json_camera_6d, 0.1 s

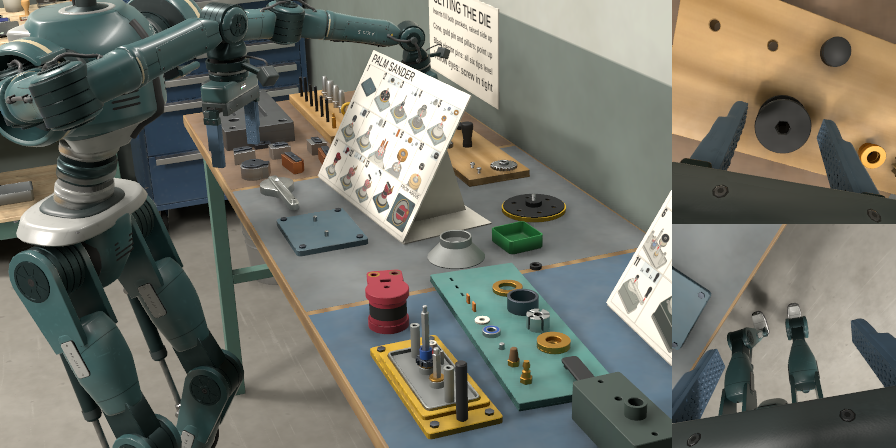R -165 -125 1786, 6 92 39, -40 38 -84, 110. L 222 -255 2585, 25 86 45, 38 34 -86, 61. Base. Camera 832, -6 -92 -39
{"right": {"position": [-0.165, -0.125, 1.786], "rotation": [0.916, 0.104, -0.388, -0.397, 0.380, -0.835], "gripper": 0.110}, "left": {"position": [0.222, -0.255, 2.585], "rotation": [0.892, -0.386, 0.236, 0.377, 0.345, -0.860], "gripper": 0.061}, "base": [0.000, 0.000, 0.000]}

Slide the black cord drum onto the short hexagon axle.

{"right": {"position": [-0.165, -0.125, 1.786], "rotation": [0.916, 0.104, -0.388, -0.397, 0.380, -0.835], "gripper": 0.110}, "left": {"position": [0.221, -0.255, 2.585], "rotation": [0.890, -0.390, 0.235, 0.377, 0.340, -0.862], "gripper": 0.024}, "base": [0.000, 0.000, 0.000]}
